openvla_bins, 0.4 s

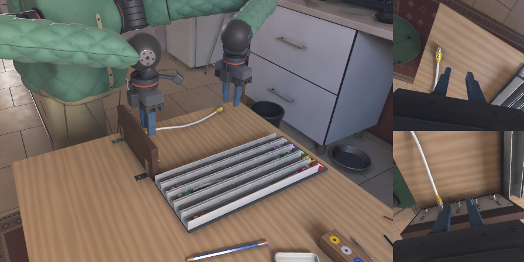R -129 -10 874, -2 84 55, 51 48 -71, 32. L 110 -99 1043, -2 83 55, 70 40 -59, 32. Camera 565, 2 -83 -55

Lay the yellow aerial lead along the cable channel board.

111 110 152 128 128 128 75 107 115 160 128 119 123 75
